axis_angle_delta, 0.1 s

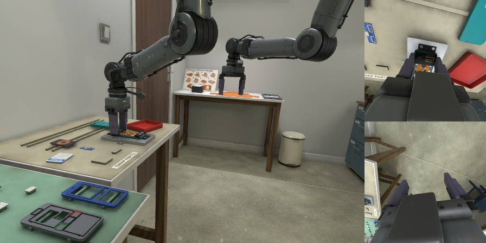R 462 -120 165, 0 0 -100, 0 -100 0, 94. L 335 398 35, 0 0 -100, 86 -51 0, 53. Base. Camera -489 376 268, 94 -26 -24, -25 -97 4

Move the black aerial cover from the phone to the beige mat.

right position: 0.0 0.0 0.0
left position: 0.0 0.0 1.3; rotation: -0.98 0.08 0.21 0.1; gripper: 4.3
base: 0.0 0.0 0.0
